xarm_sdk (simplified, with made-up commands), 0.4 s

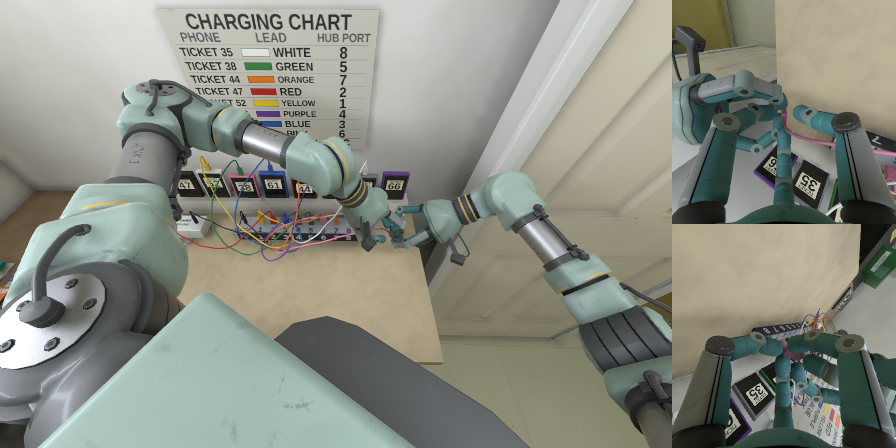R 469 131 107, -41 67 -62, -33 52 79, 10, tips 0 -11 132, 13 6 133, -13 6 133. L 459 144 137, 37 -41 -83, -80 32 -52, 24, tips 0 20 146, 17 -10 146, -17 -10 146. Base. Head 33 50. Camera 92 44 598, 54 35 -77, 55 -84 0
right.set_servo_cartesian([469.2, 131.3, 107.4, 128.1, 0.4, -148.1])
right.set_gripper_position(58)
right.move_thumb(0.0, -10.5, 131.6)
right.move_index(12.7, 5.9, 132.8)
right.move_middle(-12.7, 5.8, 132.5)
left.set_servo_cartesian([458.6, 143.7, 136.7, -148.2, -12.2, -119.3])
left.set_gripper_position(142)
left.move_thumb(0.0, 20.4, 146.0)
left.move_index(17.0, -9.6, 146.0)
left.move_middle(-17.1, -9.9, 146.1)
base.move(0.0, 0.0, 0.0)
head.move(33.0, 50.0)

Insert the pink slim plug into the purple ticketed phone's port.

right.set_servo_cartesian([469.1, 131.4, 107.4, 128.1, 0.4, -148.1])
right.set_gripper_position(0)
right.move_thumb(0.0, -9.5, 131.1)
right.move_index(7.8, 4.3, 129.8)
right.move_middle(-6.8, 4.8, 129.5)
left.set_servo_cartesian([458.2, 143.8, 137.3, -148.1, -12.2, -119.3])
left.set_gripper_position(100)
left.move_thumb(0.0, 15.6, 146.5)
left.move_index(14.3, -7.8, 146.2)
left.move_middle(-13.6, -8.1, 146.2)
base.move(0.0, -0.1, 0.0)
head.move(32.9, 50.0)
